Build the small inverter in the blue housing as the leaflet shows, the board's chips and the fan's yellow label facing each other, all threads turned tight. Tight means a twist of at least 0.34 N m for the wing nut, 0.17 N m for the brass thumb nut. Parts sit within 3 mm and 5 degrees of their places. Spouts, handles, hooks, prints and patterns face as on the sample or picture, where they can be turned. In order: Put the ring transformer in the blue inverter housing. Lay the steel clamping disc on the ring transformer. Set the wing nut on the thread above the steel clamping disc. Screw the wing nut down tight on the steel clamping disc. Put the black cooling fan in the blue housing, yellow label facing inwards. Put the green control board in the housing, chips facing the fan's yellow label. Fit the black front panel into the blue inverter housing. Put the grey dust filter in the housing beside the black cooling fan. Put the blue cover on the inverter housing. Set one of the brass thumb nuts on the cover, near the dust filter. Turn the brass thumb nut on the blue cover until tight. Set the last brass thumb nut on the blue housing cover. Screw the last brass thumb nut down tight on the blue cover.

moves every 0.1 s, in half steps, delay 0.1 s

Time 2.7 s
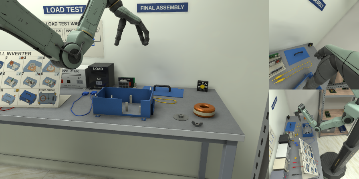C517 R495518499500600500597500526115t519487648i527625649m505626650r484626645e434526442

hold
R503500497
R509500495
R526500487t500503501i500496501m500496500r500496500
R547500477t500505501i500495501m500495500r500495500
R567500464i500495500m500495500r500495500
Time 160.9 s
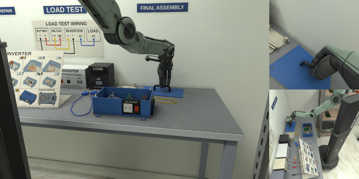C517 R540584539500600500518500598006t520540649i527566650m505565650r484563646e486504445

R492490488
R484476479500498500500
R478460469
R469448460501498499500
R465444456500496500500
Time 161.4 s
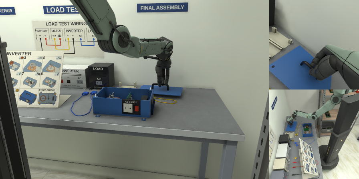C517 R536579533500600500517500598006t521541649i527567651m505565650r484562646e481511439

R464444454500496500500
R463444450499496501500
R458440444499494501500
R454432440499494501500
R450428435499494501500
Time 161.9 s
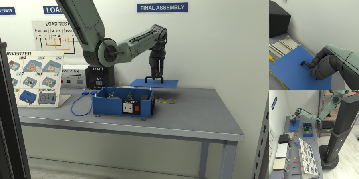C517 R525564519501600500513499599006t521541649i527567651m505565650r484562646e470521425

R447434432499494501500
R444444429499496501500
R443460425499496501500
R439476420
R435490416
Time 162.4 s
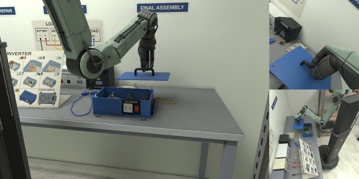C517 R510550499501600501509499600006t521541649i527567651m505565650r484562646e460528412

R434498414
R435502416
R439506420
R448510434
R461516451
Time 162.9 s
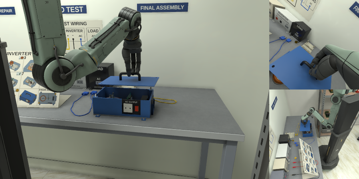C517 R492551476501600501509499600006t521541649i527567651m505565650r484562646e441532392

R477516472t500525491i499483493r501495498
R492512488
R497506497
hold
hold
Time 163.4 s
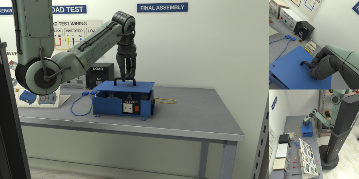C517 R488555470500600500509500600006t521540649i528567651m505565650r484561646e433532385

hold
hold
hold
R501500499
R501502499501498501500
R500504500501496501500
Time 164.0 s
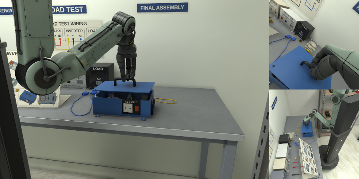C517 R488555470500600500509500600006t521540649i528567651m505565650r484561646e433532385

R500506500501494501500
R500508500500494503500
R500506500500494503500m500495498
R501506499501496501500
R501508499501498501500
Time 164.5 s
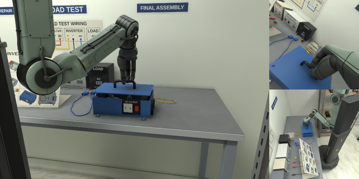C517 R488558470498600501503499600006t521540649i528567651m505565650r484561646e434532385

R499508499
R499508499
R500508500
R500506500
R500506500
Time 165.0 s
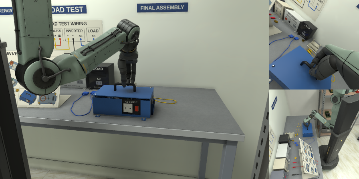C517 R488561470497600501503499600006t521540649i528567651m505565650r484561646e433532385

R500506500
R499506499
R499504499
Rt499525491
hold
hold
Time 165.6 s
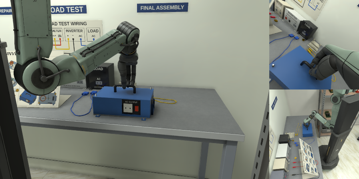C517 R488563470497600501503499600006t521540649i528567651m505565650r484561646e432532384

R500496500
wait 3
R500500500t499520493i499486495m500496498r500496498
Rt499508498i500495498m500499499r500499499
Rt500499500i500501500m500501500r500501500
hold
Ri500501500m500501500r500501500
Rt500500499m500501500r500501500
Rt500498500i500502500m500503500r500503500
Rt499494500i500507499m500508500r500508500
Rt499492500i500510499m500511500r500509499
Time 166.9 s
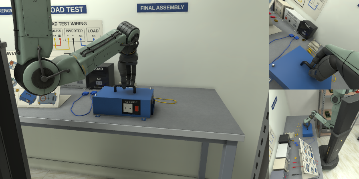C517 R488563470497600501503499600013t521537649i528570651m505568650r484565645e433532385

Rt499492500i500511500m500512500r500514500
Rt500496500i500506500r500511500
Rt500500499r500508500
Rt500502500
hold
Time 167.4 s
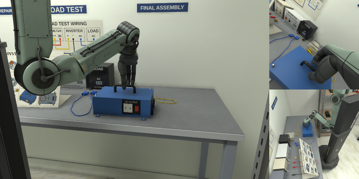C517 R488563470497600501503499600032t520530648i528581650m505582650r484581645e433532385

hold
R500494500
R500488500
R500476500
R500466500
R500472500
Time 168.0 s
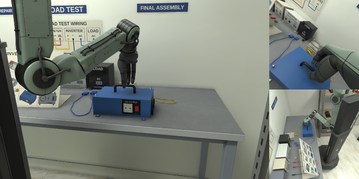C517 R488560470497600501503499600031t520531649i528581650m505582650r484582645e433532385

R500486500
R500494500
hold
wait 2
Rt500496500i500505501m500502500
Rt499484502i501518503m501512502r500490496
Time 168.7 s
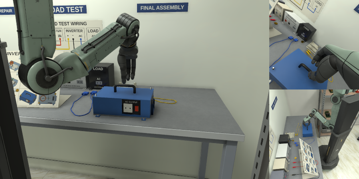C517 R488556470497600501503499600031t520531649i528581650m505582650r484582645e434532386

Rt499469501i502533501m502527502r501473475
Rt501468499i503534498m503532501r502468451
Rt501473497i502521498m502530498r503481450
Ri501511497r501495465
Rr500499487
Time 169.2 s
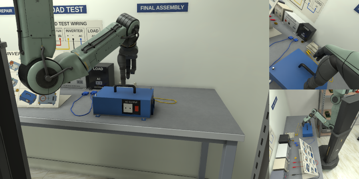C517 R488556470497600501503499600106t520494649i530621650m508617652r486548597e434532386

Ri500503499r500500493
hold
R500500500500502500500
R500500500500504500500t500505501i500499500m500499500
R500500500500512500500t500508501i500495500m500495500
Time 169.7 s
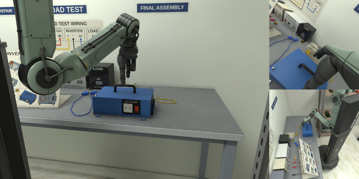C517 R488556470497600501503499600115t520487648i531624650m508625650r486548580e434532386

R499500501500520500500t500511501i500492500m500492500
R497498503500528500500t499510500i501493499m500490500
R494498508500534497500t499510500m501490500
R488498522500538497500t500510500i500495499m501490500
R480496537500538500500t500511500i500493500m500490500
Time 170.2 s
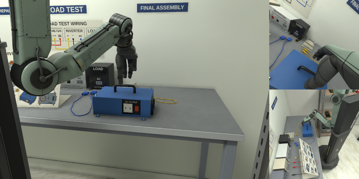C517 R487556471498600502525499597091t519503649i531611650m508614650r486548580e431531382

R475494550500536500500t500511500i500491500m500489500
R473494557500534500500t500510500i500490500m500489500
R469494561500534500500t500509500i500490500m500489500
R466492563500536500500t500509500i500490500m500490500
R466492563500536500500t500508500i500489500m500490500
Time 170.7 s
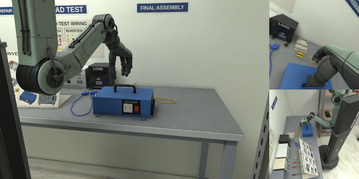C517 R480554485499600501557500582059t519519649i531598650m508596650r486548580e437532384

R467492565500538500500t500509500i500489500m500489500
R465496566500538500500t500502500i500494500m500495500
R465502566500536500500t500503500i500495500m500496500
R467508565500536500500t500503499i500497499m500498499
R467514565500538500500t500500499i500498500m500499500
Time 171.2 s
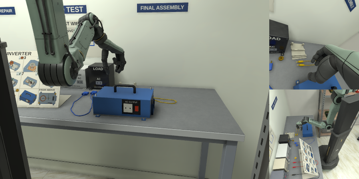C517 R471553503500600501583500556037t519528649i531584650m508584650r486548580e441531403

R464518565500538500500t500501500i500498500m500499500
R464520565500536500500t501509498i499495499m500495499r500501498
R467522565500536500500t500499500i500500499m500499500r500500499
R467524565501538501500t500499500i500502500m500501500r500500501
R469524561501536501500
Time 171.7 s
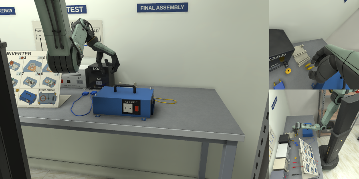C517 R461559521501600501597499523026t520534648i530579649m508580649r486548578e438526427

R472522555500534500500t500499501r500500501
R478526544500536500500
R484534530501536501500
R491542517500534503500
R495550507499532501500
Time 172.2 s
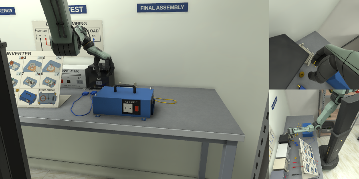C517 R454567535501600500599499487033t519530649i531582650m508582650r486548580e433514449

R500554503500526500500
R500556500501518501500
R501546499501510501500
R501530499
R501516499
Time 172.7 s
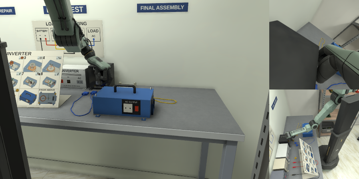C517 R454581536500600500594500466033t519530649i531582650m508582650r486548580e432506459

R500506500500500500500
hold
hold
hold
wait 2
R500504500
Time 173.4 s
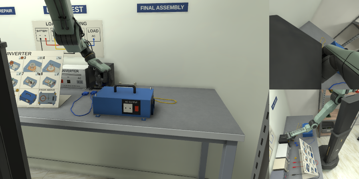C517 R454583536500600500594500465033t519530649i531582650m508582650r486548580e432506460

R500510500
R500520500
R499526499
R499524499
R500516500
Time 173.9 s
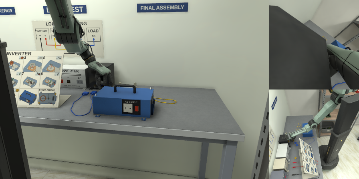C517 R454588536500600500594500466033t519530649i531582650m508582650r486548580e432504461

hold
R500500500
Rt500503500i500499500m500499500
Rt500506500i500496500m500495500
Rt500506500i500496500
Rt500505500i500496500m500495500
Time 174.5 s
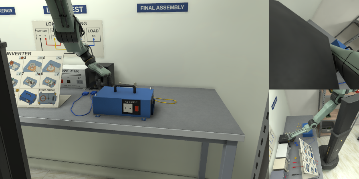C517 R453590536500600500594500466028t519533649i531581650m508580650r486548580e432503462

Rt500505500i500496500m500495500
Rt500505500i500496500m500495500
Rt500500499i500495500m500501500
Rt500503499i500499500m500499499
Rt500509497i500499499m500496498r500500498
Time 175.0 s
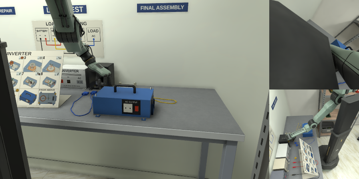C517 R454589536500600500594500466020t520536649i531575650m508576650r486548580e432503462

Rt501513497i499498499m500494498r500500496
Rt501510498m500495499
Rt501510498i499496499m499494498r500500496
Ri499495499r500500497
Rr500500497
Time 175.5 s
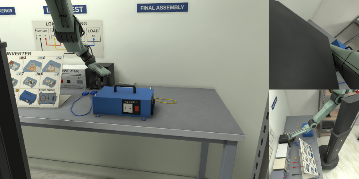C517 R453589536500600500594500466018t520539649i530576650m508576650r486548576e432503462

Rr500501497
Rt501511497i500495498r500501497
R501498499500498500500r500501497
R506496495500494500500m500494498r500501497
R513490488500486500500
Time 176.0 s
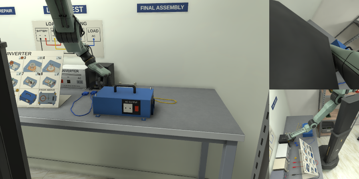C517 R454589536500600500594500466017t519539649i531575650m508575650r486549570e432504462

R519484483500480500500
R524478479500474500500t501512497i499495499r500502499
R527476476500470500500t501513496m500493497
R531474475501468499500i499494498r500501499
R534472472501466499500
